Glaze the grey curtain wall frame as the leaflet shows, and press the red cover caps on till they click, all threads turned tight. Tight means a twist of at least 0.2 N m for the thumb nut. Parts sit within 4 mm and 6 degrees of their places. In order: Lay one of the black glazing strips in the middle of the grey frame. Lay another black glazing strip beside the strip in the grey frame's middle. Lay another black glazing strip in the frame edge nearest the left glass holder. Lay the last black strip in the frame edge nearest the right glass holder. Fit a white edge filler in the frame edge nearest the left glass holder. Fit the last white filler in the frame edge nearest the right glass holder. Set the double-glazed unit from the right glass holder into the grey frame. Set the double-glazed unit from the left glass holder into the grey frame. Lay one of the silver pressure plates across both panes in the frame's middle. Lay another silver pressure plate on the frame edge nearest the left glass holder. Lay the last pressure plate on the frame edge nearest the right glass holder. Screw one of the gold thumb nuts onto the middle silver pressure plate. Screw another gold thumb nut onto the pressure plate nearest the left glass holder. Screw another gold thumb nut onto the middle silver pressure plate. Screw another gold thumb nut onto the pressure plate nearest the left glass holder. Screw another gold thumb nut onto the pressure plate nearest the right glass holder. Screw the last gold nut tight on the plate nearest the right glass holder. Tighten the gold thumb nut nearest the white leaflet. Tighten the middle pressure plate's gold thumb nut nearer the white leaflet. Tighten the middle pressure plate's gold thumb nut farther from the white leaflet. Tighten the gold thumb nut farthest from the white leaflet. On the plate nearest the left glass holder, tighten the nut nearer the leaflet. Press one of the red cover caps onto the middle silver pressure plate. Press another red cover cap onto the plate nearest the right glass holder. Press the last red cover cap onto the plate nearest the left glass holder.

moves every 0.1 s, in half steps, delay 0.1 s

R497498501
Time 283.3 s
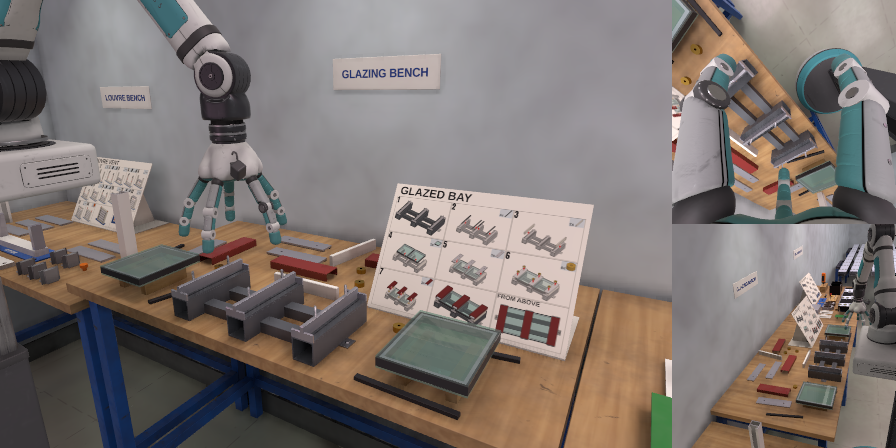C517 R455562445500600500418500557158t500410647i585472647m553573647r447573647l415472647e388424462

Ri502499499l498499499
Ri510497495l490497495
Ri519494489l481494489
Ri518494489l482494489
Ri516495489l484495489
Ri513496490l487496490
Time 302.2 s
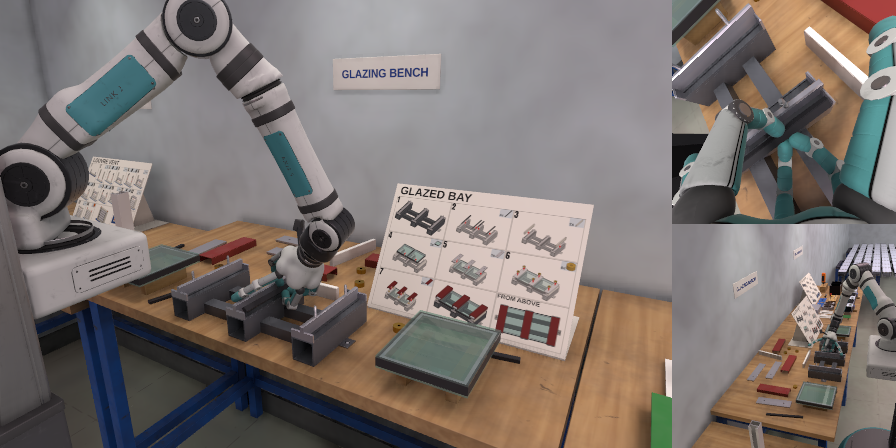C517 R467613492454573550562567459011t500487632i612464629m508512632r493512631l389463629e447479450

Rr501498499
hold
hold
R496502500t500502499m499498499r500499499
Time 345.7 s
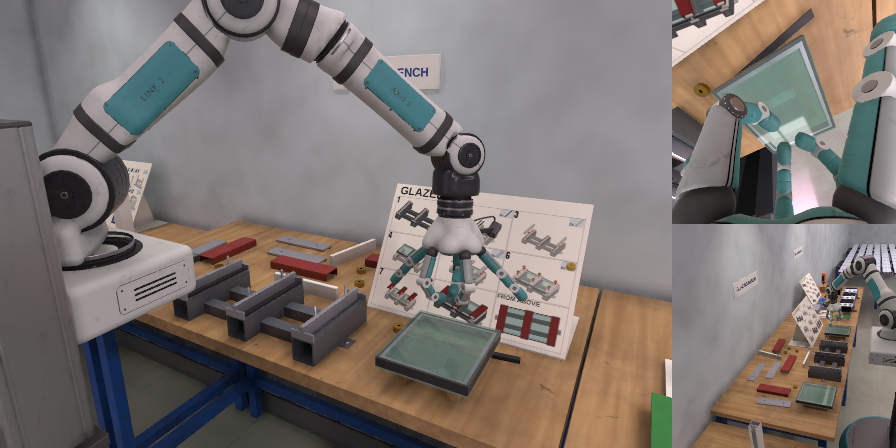C517 R551594436498599486453486413025t500479632i613464629m513517633r488517633l387464629e467474431

R597498439488554479500
R596498440490548479500
R594500440491542482500
R594508441494530486500
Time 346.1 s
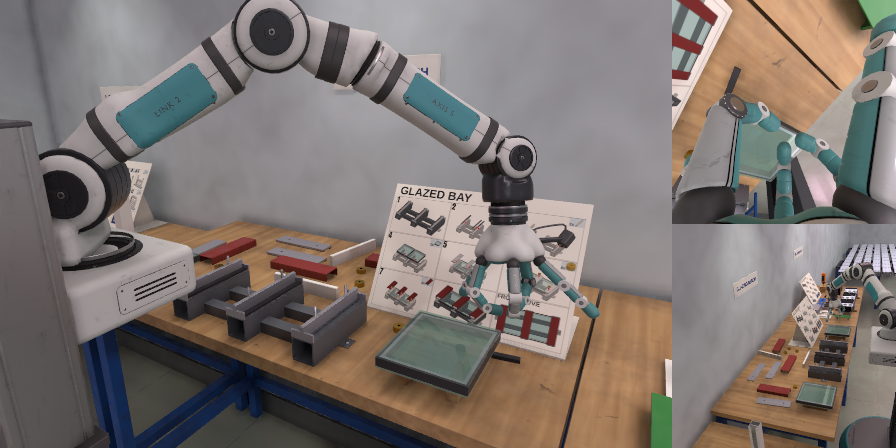C517 R572594423504597478422489438025t500479632i613463629m513517633r488517633l387464629e477486428

R585522446495516491500
R552556468498506495500
R520584487
R500580500
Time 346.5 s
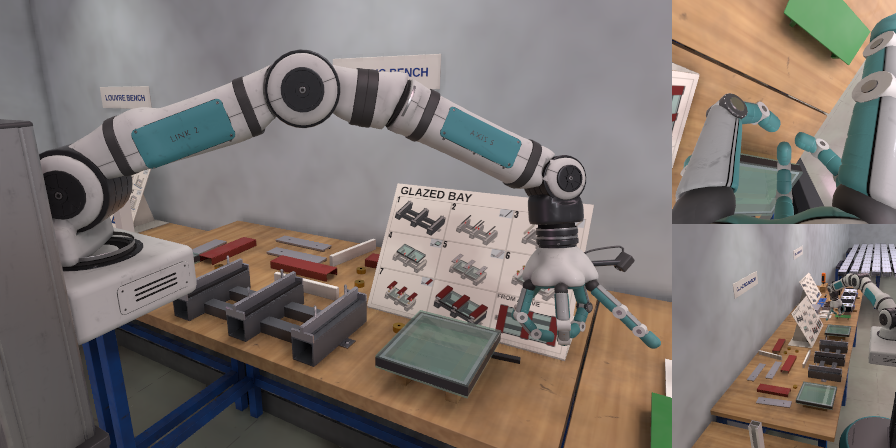C517 R587603414506597475415491448025t500479632i613463629m513517633r488517633l387464629e487504424

R497558501
R497530501
R498510499
hold
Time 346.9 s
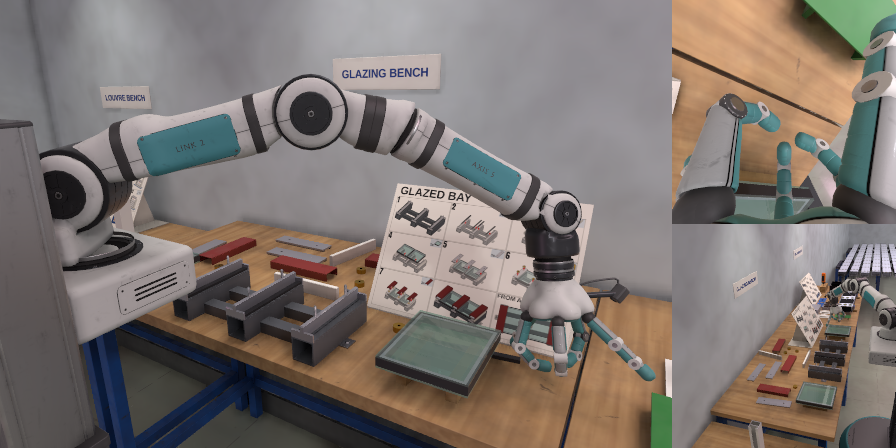C517 R587614414506596475415492447025t500479632i613463629m513517633r488517633l387464629e490512424

hold
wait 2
R496496500
hold
R496496500
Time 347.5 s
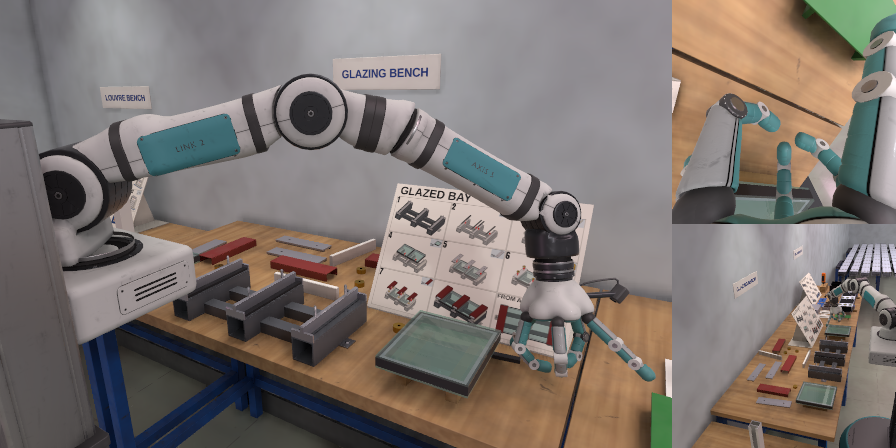C517 R587614414507597475415492447025t500479632i613463629m513517633r488517633l387464629e490511424

hold
hold
R498510499
R498522499
R496526498
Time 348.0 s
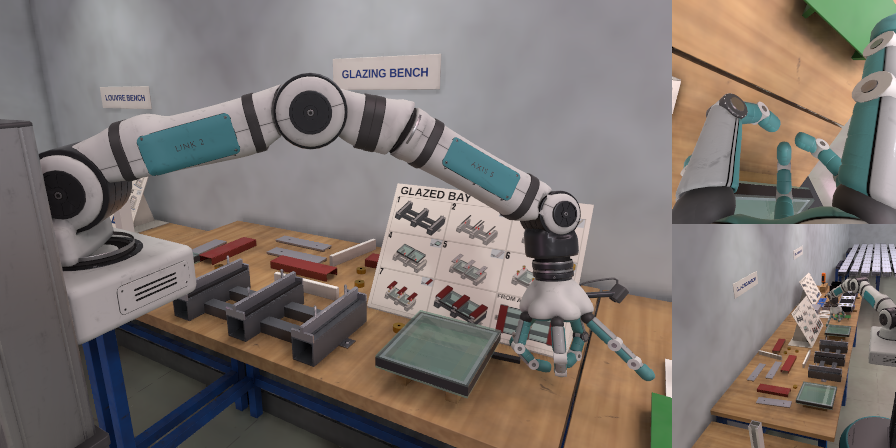C517 R587615414507597475415492447025t500479632i613463629m513517633r488517633l387464629e490512424

R498518499
R497512501
R498508499
R501504494l501500501
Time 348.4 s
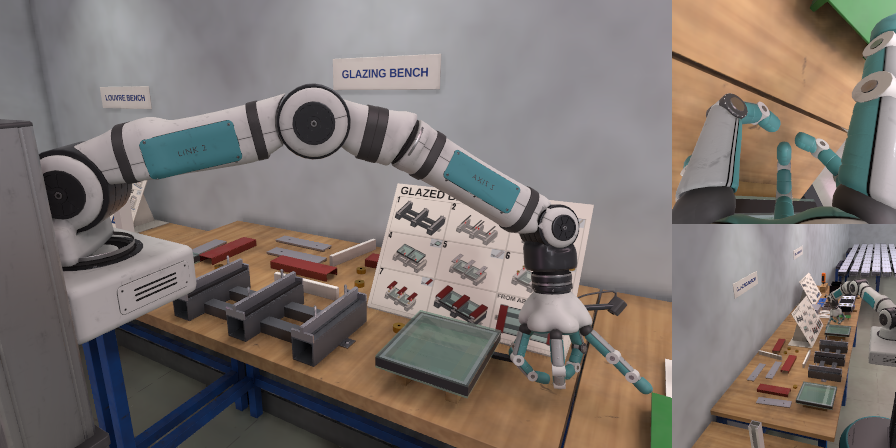C517 R587620414507597475415492447025t500479632i613463629m513517633r488517633l387464629e491515424

R504502487
R508500479500502500500
R509500473
R506500465498504499500l503500503
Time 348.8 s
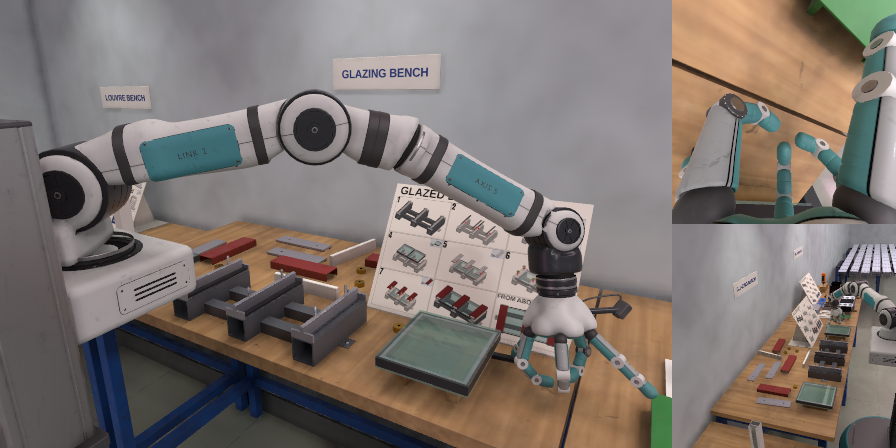C517 R588620412506597476415492447025t500479632i613463629m513517633r488517633l385463627e492517423

R500498460498506499500
R486498455498510499500l504501504
R475498452498514499500
R467498450498516499500l505502505
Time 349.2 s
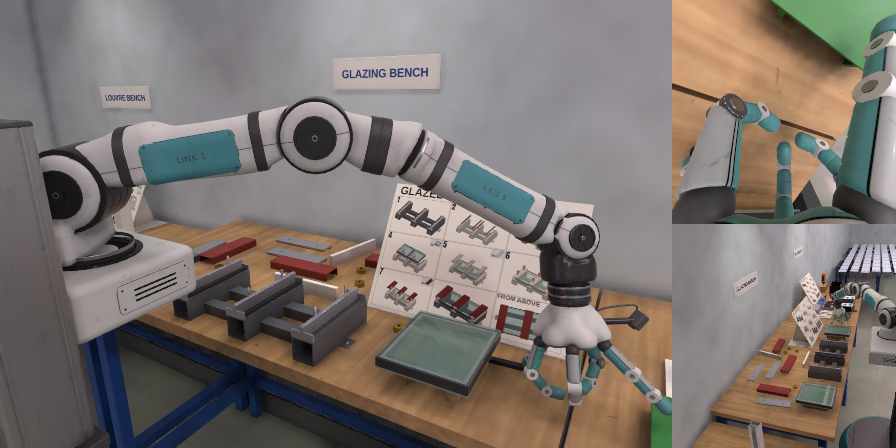C517 R589620404505597476413492451025t500479632i613463629m513517633r488517633l385462627e492518419

R461498452497518501500
R461498452497516501500
R463500453497514501500
R468500453498514499500
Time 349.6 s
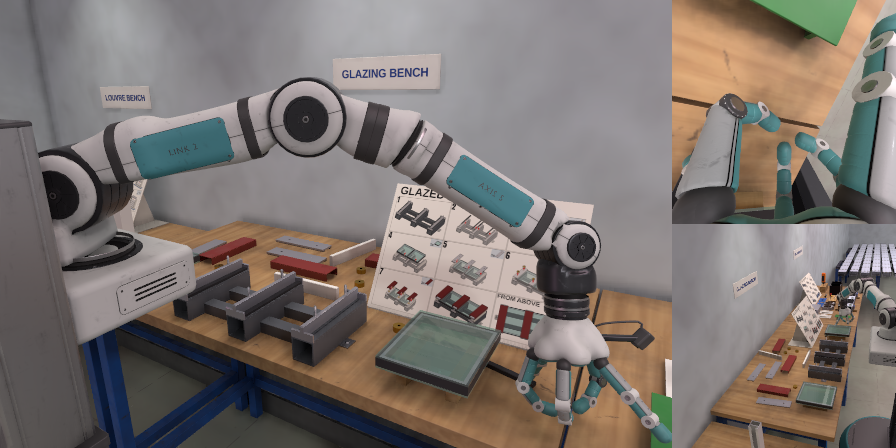C517 R581620394502597475408492463025t500479632i613463629m513517633r488517633l386462628e490512414

R473500455498512499500l504502504
R480500454496508500500
R485500454497506501500
R490500453497506501500l504502503
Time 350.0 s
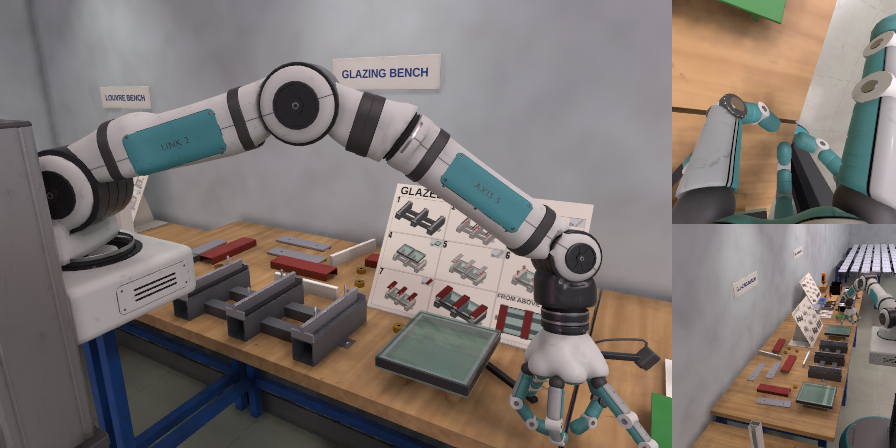C517 R576620384500597475405492471025t500479632i613463629m513517633r488517633l386463628e488508410

R496500454
R502500454496504500500
R508500457l504502503
R512500466498502499500l502501502
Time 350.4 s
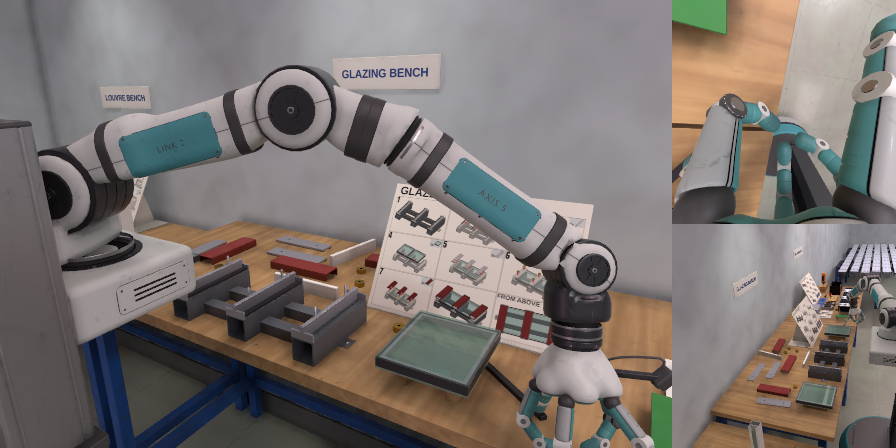C517 R575620374499597475404492474025t500479632i613463629m513517633r488517633l387463628e488510405

R511500472498502499500l501501502
R509500478l501500501
R508498484l504500504
Rl506501505
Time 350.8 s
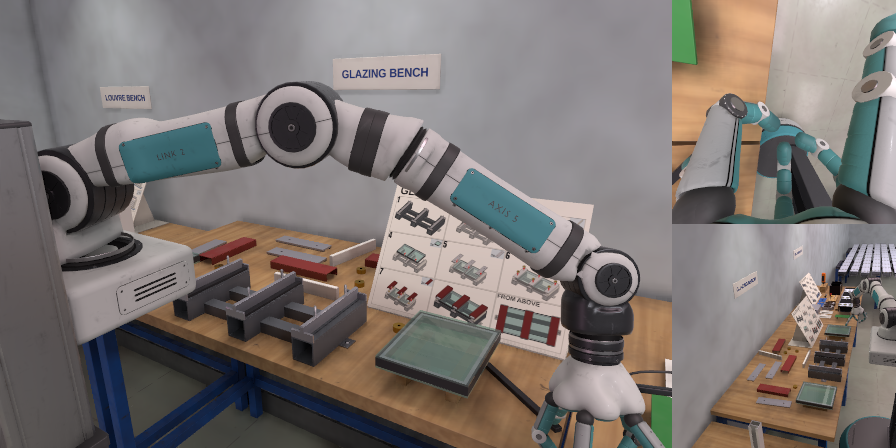C517 R578620368499597475403492476025t500479632i613463629m513517633r488517633l385464627e489514402

Rl506501506
hold
Rl506501505
R498500499l505501504
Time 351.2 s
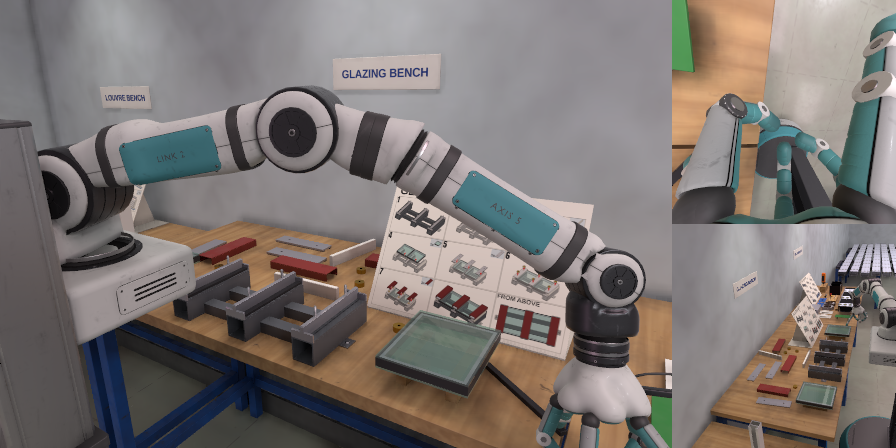C517 R578620367499597475403492476025t500479632i613463629m513517633r488517633l386464629e489515401

Rl505501504
hold
R498492499
R497482501
R499464502l504501503
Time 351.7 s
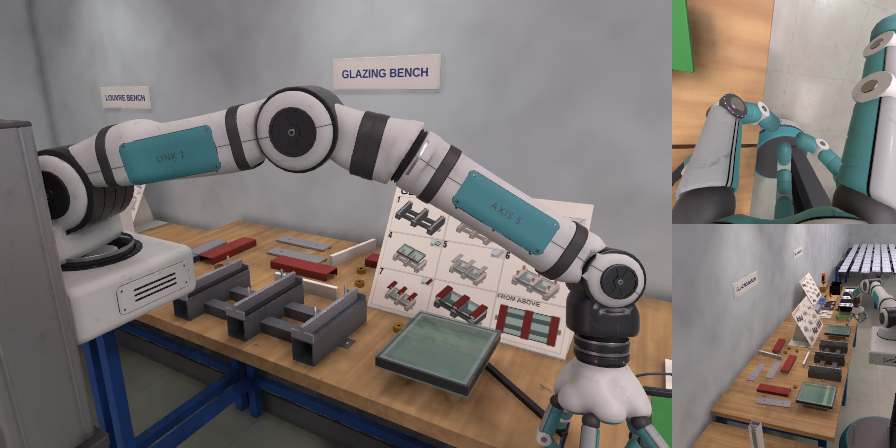C517 R578620366499597476403492476025t500479632i613463629m513517633r488517633l388464630e489515401

R499448502l499499499
R497450530502500501500l496499497
R494468575511498501500
R493484610518494500500
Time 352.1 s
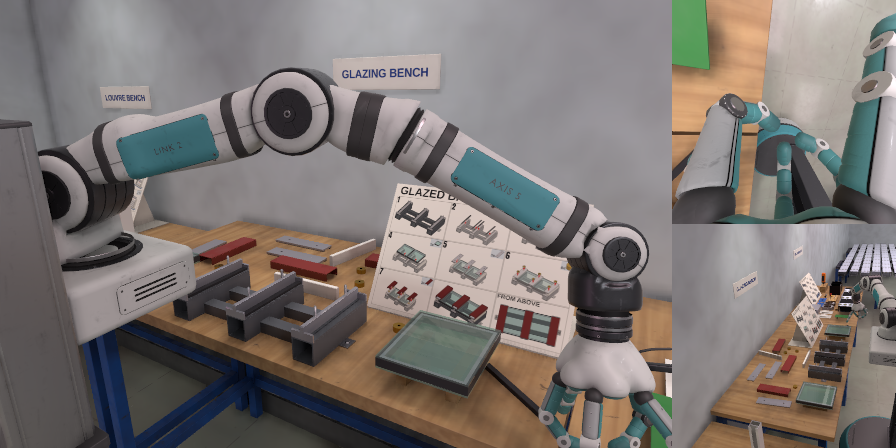C517 R578611369498597475403492476025t500479632i613463629m513517633r488517633l390464631e488509403

R492492621522492500500
R493504619524492501500
R493518613522492500500
R493534586519494498500
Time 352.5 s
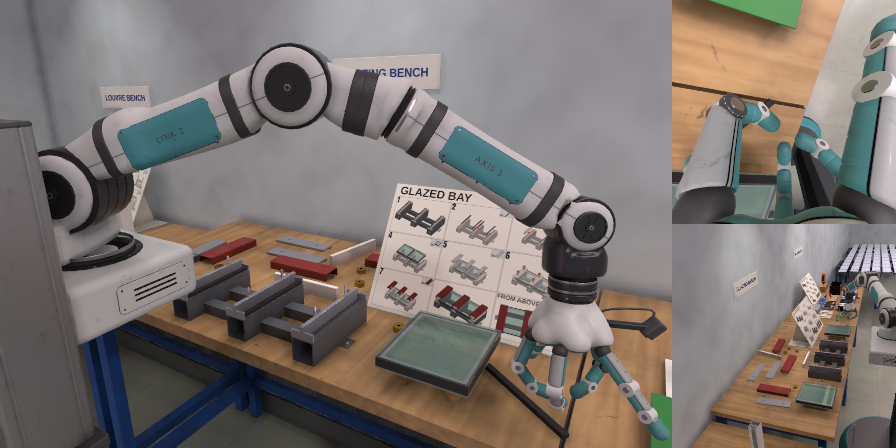C517 R577610393499599489405496470025t500479632i613463629m513517633r488517633l387463629e487503410

R494542553514496498500
R496536522
R496516507
hold
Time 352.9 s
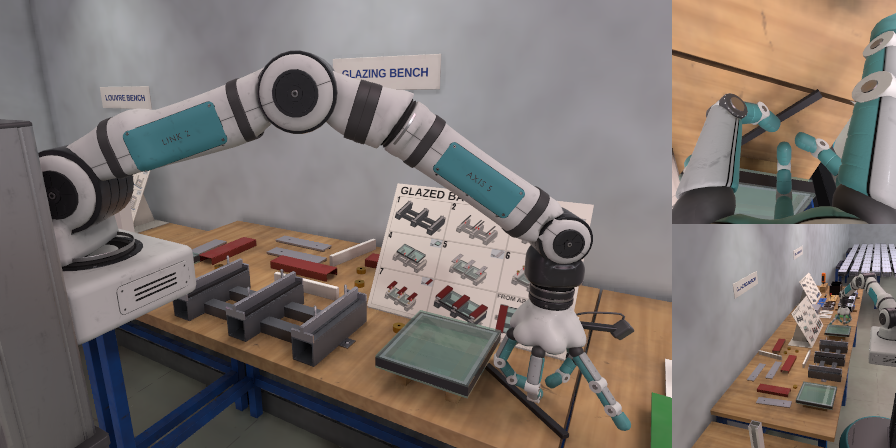C517 R576618407500600499406499467025t500479632i613463629m513517633r488517633l387463629e488505413

hold
R498500499
R496516500
R491534500502502501500
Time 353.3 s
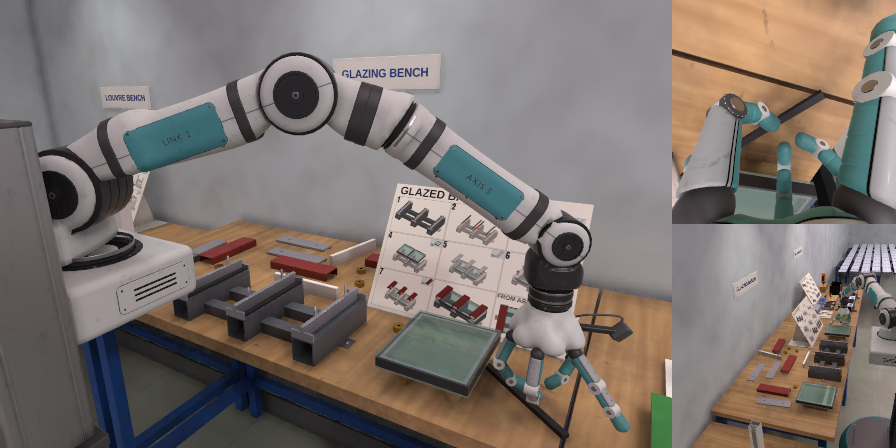C517 R576619407500600499406500467025t500479632i613463629m513517633r488517633l387463629e488505413

R491544500
R496538500
R498522499
R498506499
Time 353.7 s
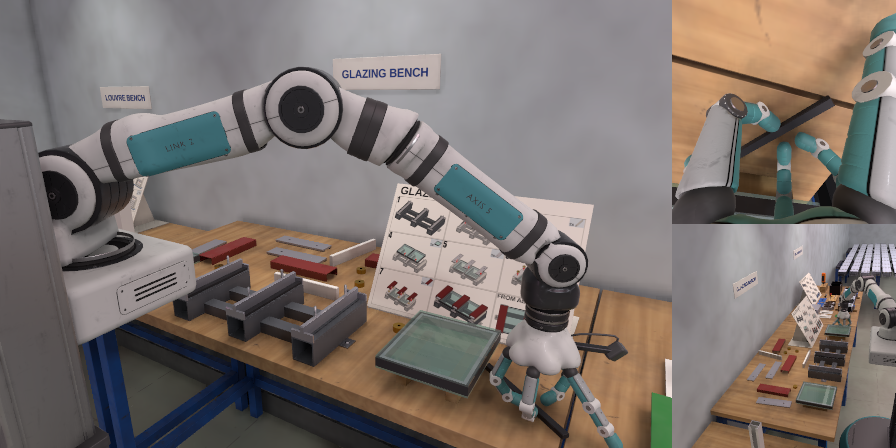C517 R575627407499600500405499468025t500479632i613463629m513517633r488517633l387463629e489510413

hold
hold
R498498499t500501500m499499500r501498500
R498502499t500505500m497496500r503496500
Rr503496500
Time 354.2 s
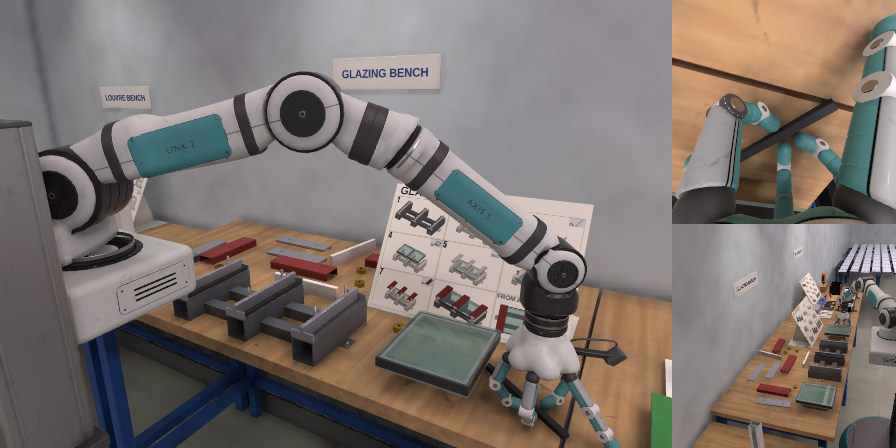C517 R576628407500600500405500468025t500479632i613463629m513517633r488517633l387463629e490511413

Rt500504500m497496500r503496500
Rt500504500m497496500r503496500
Rt500504500m497496500r503496500
Rt500504500m497496500r503496500
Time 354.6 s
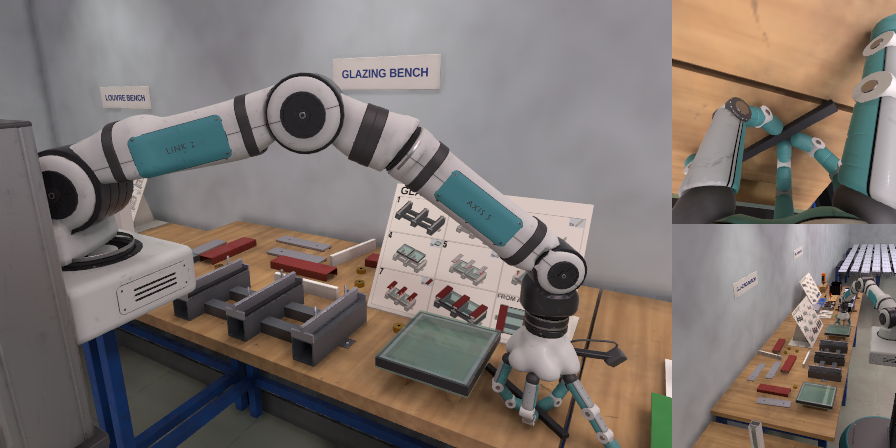C517 R576629407499600500405500468014t500485632i613463629m509512633r491512633l387463629e490511413

Rt500500499m500500499r500499499
Rt500502498i499500501m499498498r501498498l501500501
Rt500504496i495501504m498497496r502497496l504501504
Rt500505497i494502505r502496497l507502506
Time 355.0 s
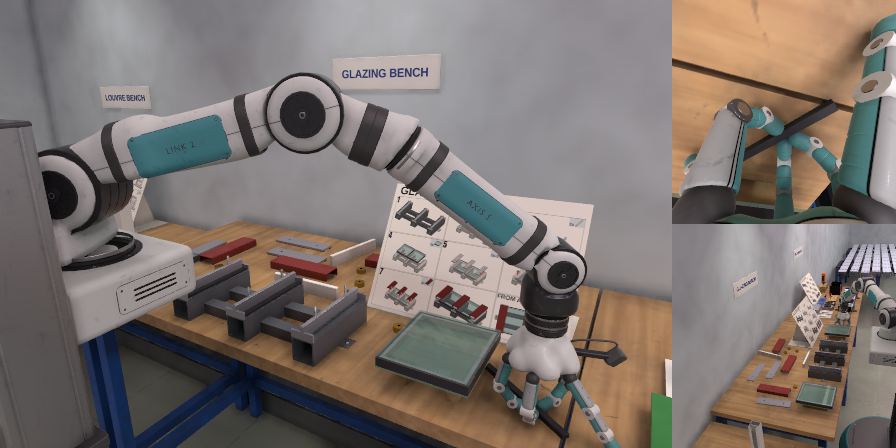C517 R576629407499600500405500468011t500486632i613463629m508511632r492511633l387463630e490511413

Rt500505497i494502505m497496497l507502506
Ri502500498l498500498
Ri502500498l498500498
hold
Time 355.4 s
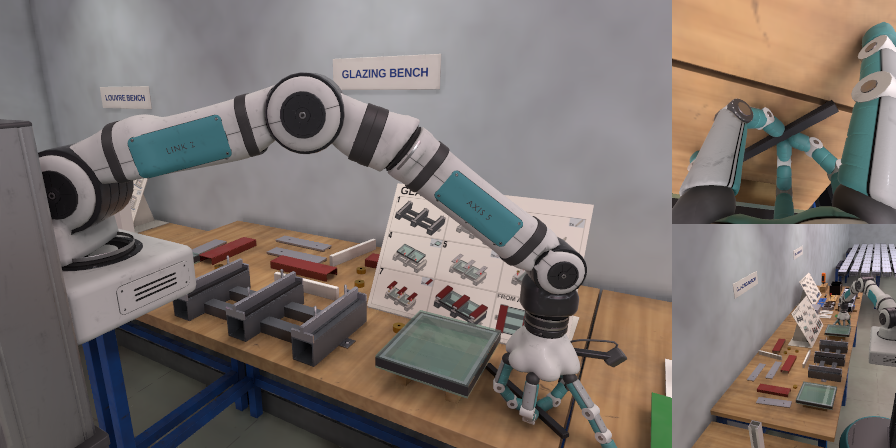C517 R576629407500600500405500468010t500487632i609465633m508511632r493511632l392465633e490511413

Ri502499498m498496497l498499498
Rr502497498
hold
Ri502499498l498499498
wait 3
R501480489
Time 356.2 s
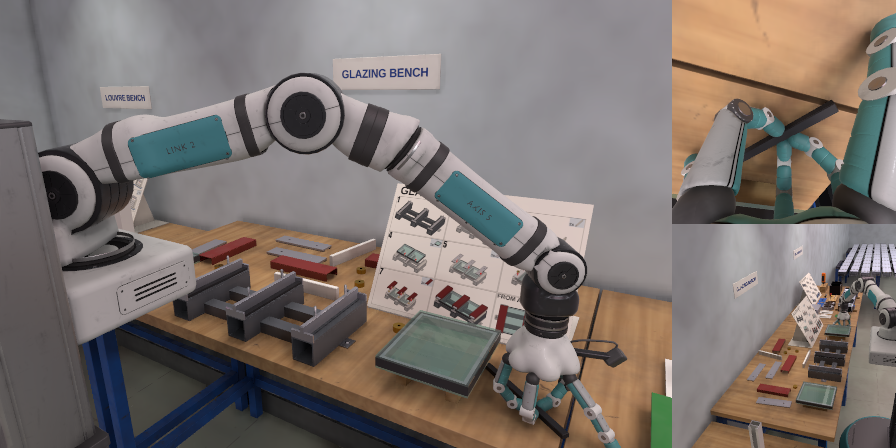C517 R576629407499600500405499468010t500487632i613463629m508511632r493511632l388463629e490511413

R503458479
R510436467
R510420462501496498500
R506402474497474496500
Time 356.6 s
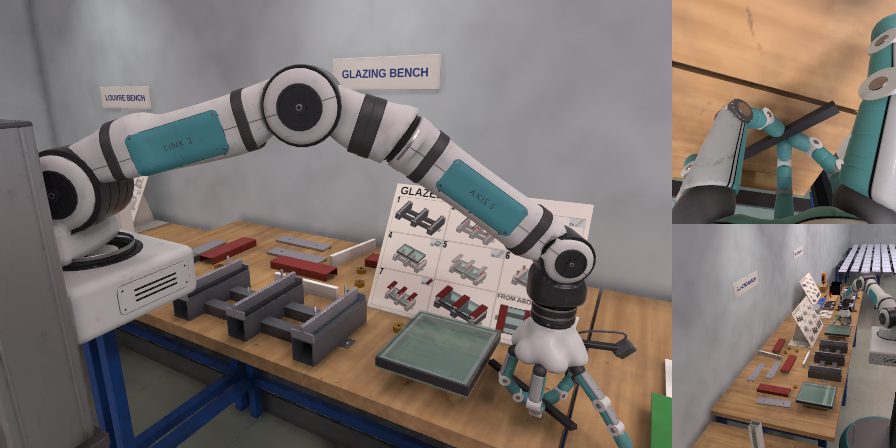C517 R577621403500600500405500467010t500487632i613463629m508511632r493511632l387463629e489508411

R496386494494448495500
R478388514492428494500
R461404525490414493500
R444430537487410494500
